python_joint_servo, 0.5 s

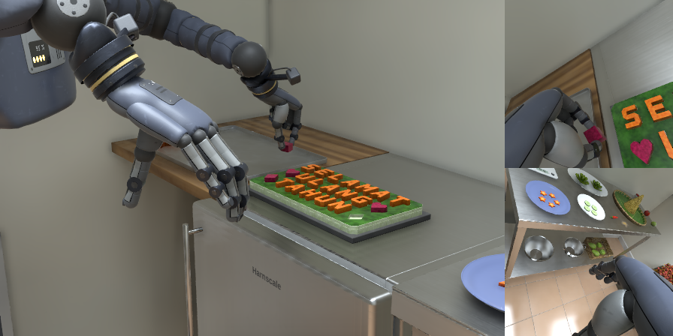R joints -6 104 2 122 75 -49 43, 473 -386 252, 0 0 -100, 100 0 0, 96, tips 15 -12 123, 21 106 124, 4 106 125, -13 107 122, -28 104 102. L joints 31 75 -50 117 34 -87 104, 444 449 88, 0 0 -100, -49 -87 0, 8, tips 15 -30 124, 15 -63 125, 7 -44 64, -9 -41 57, -21 -40 52. Torso joints 773. Base. Camera 696 -1068 510, -20 93 -30, 98 21 -2
right.servo_j([-0.103, 1.813, 0.034, 2.124, 1.311, -0.862, 0.749])
right.gripper.move(0.096)
right.move_thumb(0.015, -0.012, 0.123)
right.move_index(0.021, 0.106, 0.124)
right.move_middle(0.004, 0.106, 0.125)
right.move_ring(-0.013, 0.107, 0.122)
right.move_little(-0.028, 0.104, 0.102)
left.servo_j([0.537, 1.315, -0.877, 2.044, 0.588, -1.526, 1.807])
left.gripper.move(0.008)
left.move_thumb(0.015, -0.030, 0.124)
left.move_index(0.015, -0.063, 0.125)
left.move_middle(0.007, -0.044, 0.064)
left.move_ring(-0.009, -0.041, 0.057)
left.move_little(-0.021, -0.040, 0.052)
torso.move(0.773)
base.move(0.000, 0.000, 0.000)

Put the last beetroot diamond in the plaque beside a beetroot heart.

right.servo_j([-0.105, 1.813, 0.035, 2.123, 1.309, -0.861, 0.750])
left.servo_j([0.664, 1.099, -0.921, 2.022, 0.511, -1.507, 1.506])
left.gripper.move(0.000)
left.move_thumb(0.015, -0.038, 0.122)
left.move_index(0.016, -0.055, 0.123)
left.move_middle(0.007, -0.045, 0.063)
left.move_ring(-0.010, -0.042, 0.056)
left.move_little(-0.021, -0.041, 0.051)
